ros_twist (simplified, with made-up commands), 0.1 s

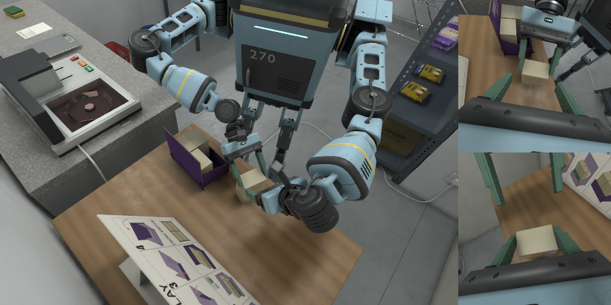R 516 57 986, 50 58 -65, 76 -65 0, 75. L 562 101 1035, -49 -54 -69, -74 67 0, 88. Base. Camera 942 124 1644, -58 -20 -79, -36 93 3

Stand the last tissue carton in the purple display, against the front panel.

right_twist: {linear: {x: 0.000, y: 0.000, z: 0.013}, angular: {x: 0.00, y: 0.00, z: 0.00}}
right_gripper: {position: 0.072}
left_twist: {linear: {x: 0.000, y: 0.000, z: 0.000}, angular: {x: 0.00, y: 0.00, z: 0.00}}
left_gripper: {position: 0.087}
cmd_vel: {linear: {x: 0.000, y: 0.000}, angular: {z: 0.00}}
